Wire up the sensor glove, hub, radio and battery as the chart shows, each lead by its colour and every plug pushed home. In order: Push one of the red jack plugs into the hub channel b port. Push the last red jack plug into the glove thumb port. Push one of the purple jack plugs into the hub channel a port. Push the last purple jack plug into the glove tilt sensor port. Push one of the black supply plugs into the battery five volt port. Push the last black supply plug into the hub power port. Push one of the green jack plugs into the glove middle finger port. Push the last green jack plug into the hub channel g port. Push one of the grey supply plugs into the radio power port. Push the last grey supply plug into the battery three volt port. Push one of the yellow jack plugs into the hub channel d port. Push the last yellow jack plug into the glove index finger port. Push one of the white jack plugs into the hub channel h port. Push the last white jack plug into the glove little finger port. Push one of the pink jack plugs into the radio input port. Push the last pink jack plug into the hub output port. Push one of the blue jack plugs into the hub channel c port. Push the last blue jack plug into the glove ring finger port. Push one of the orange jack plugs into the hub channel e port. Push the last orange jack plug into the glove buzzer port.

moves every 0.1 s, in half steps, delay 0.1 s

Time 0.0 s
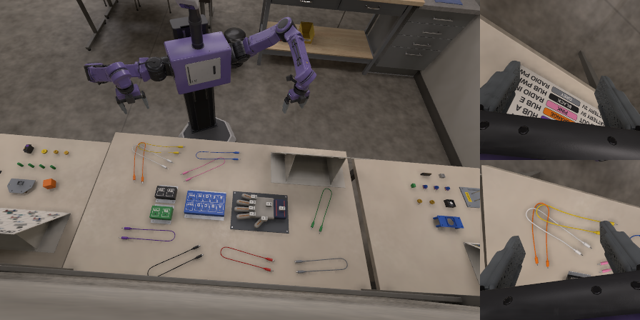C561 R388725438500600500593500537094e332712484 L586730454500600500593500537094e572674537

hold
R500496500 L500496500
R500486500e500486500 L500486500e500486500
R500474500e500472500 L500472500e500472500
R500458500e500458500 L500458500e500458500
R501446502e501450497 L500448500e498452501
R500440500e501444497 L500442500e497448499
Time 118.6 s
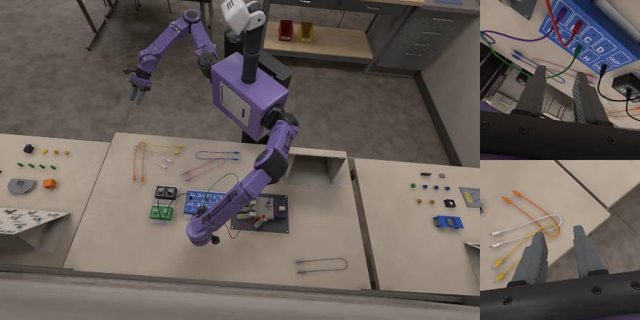C561 R381727451460570441417501556034e450681553 L487745321504580560413533463035e543660336

L584498462490426469500
L586502461492424468500
L586502461495426469500
L584500462498424472500
L584500462499424474500
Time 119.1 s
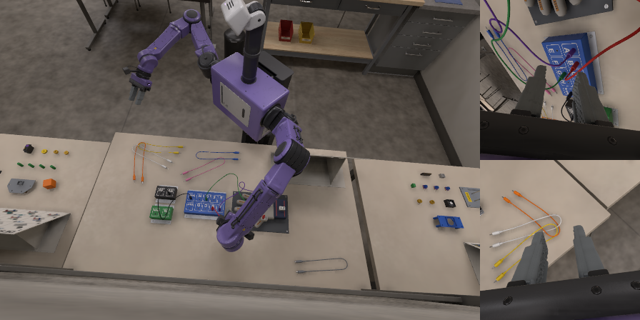C561 R381727451460570441417500556034e450681553 L507744312490584553460545420035e556652339

L584500462502422475500
L585502459504422474500
L585502459505422478500e525484513
L586502461508424479500e525486511
L584500462509424481500
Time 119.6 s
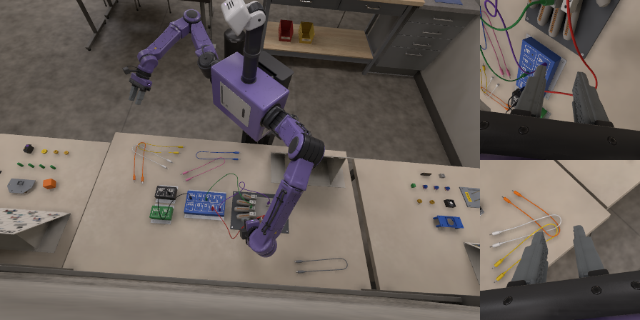C561 R381727451460570441417500556034e450681553 L526745303475586544523549416035e564647342

L584500462511422482500
L585500459515422484500
L585500459518422485500
L585500459518422487500
L584500462521422488500
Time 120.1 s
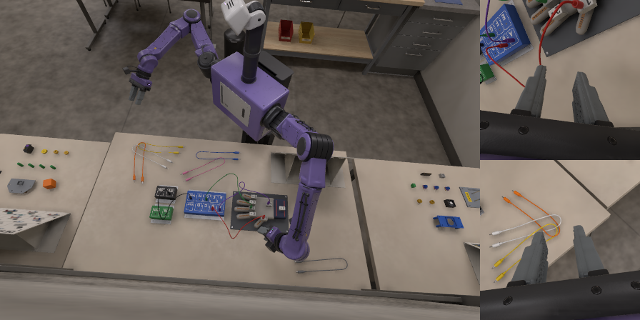C561 R381727451460570441417501556034e450681553 L546745294462586534573551453035e572648343

L586498461522422490500
L586500461525424491500
L586500461526424495500
L583502460529424496500
L579510462530424498500
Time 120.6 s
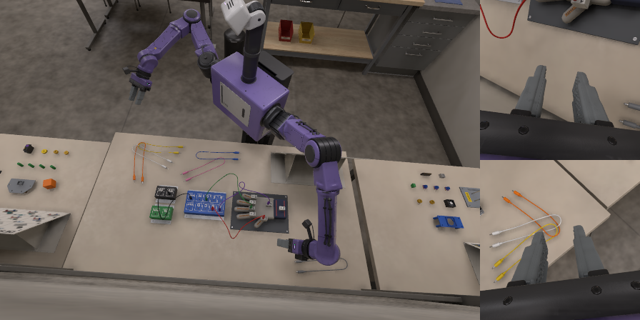C561 R381727451460570441417501556034e450681553 L565744285450583523586548515035e580653341

L574520464532424499500
L565538469534426502500
L557552472535426504500
L550568475536428506500
L545576478538428507500
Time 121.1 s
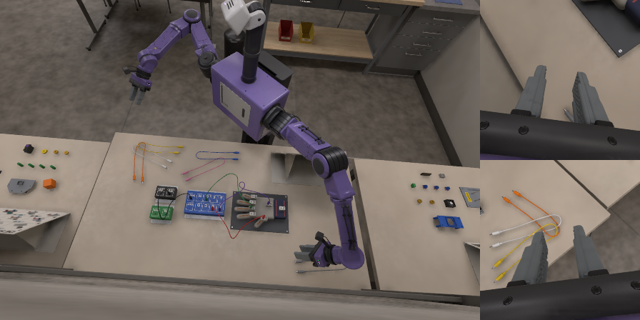C561 R381727451460570441417501556034e450681553 L581752277439578511559536572035e589666337

L539582480539428509500
L535582480540430511500
L528576483538436511500
L520568486534446511500
L511550491526460508500
